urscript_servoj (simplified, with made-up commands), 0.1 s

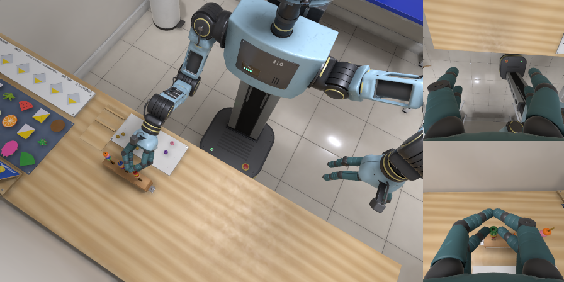R joints 16 7 -5 120 -1 -79 100, 589 -234 208, 84 -4 -54, -5 -100 0, 0, tips 19 -7 131, 19 7 131, -19 15 131, -19 -14 132. L joints 164 52 -137 89 128 -110 116, 404 342 456, 0 0 -100, 0 -100 0, 112, tips 19 66 131, 19 -66 131, -19 -66 131, -19 66 131. Torso joints 707. Base. Camera 716 68 1078, -36 -12 -93, -47 88 6
right: servoj([0.2757, 0.1194, -0.0947, 2.0992, -0.0169, -1.3765, 1.7501])
right: rq_move(255)
right: set_thumb([0.019, -0.007, 0.131])
right: set_index([0.019, 0.007, 0.131])
right: set_middle([-0.019, 0.015, 0.131])
right: set_ring([-0.019, -0.014, 0.132])
left: servoj([2.8679, 0.9148, -2.3847, 1.5515, 2.2369, -1.9155, 2.0162])
left: rq_move(0)
left: set_thumb([0.019, 0.066, 0.131])
left: set_index([0.019, -0.066, 0.131])
left: set_middle([-0.019, -0.066, 0.131])
left: set_ring([-0.019, 0.066, 0.131])
set_torso([0.707])
set_base([0.000, 0.000, 0.0000])

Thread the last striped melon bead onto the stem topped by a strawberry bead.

right: servoj([0.2863, 0.1179, -0.0926, 2.0633, -0.0155, -1.3488, 1.7477])
right: set_thumb([0.019, -0.005, 0.130])
right: set_index([0.019, 0.003, 0.129])
right: set_middle([-0.019, 0.008, 0.129])
right: set_ring([-0.019, -0.007, 0.130])
left: servoj([2.8692, 0.9156, -2.3846, 1.5528, 2.2371, -1.9162, 2.0170])
set_base([0.000, 0.000, -0.0001])
